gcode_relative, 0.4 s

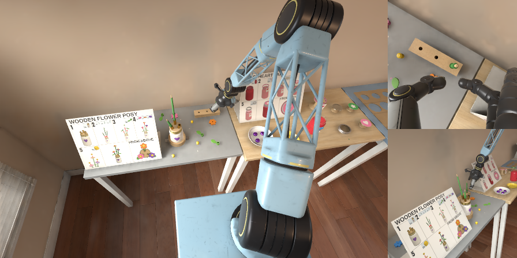R 779 -72 90, 33 11 -94, 47 -88 6, 25, tips 0 -25 158, 30 122 159, 0 23 160, -30 123 159. Base. Camera 12 193 980, 57 -8 -82, -13 -99 0

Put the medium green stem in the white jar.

G91 G1 X19.0 Y9.3 Z-9.8 A-0.2 B0.1 C0.0 S25.2
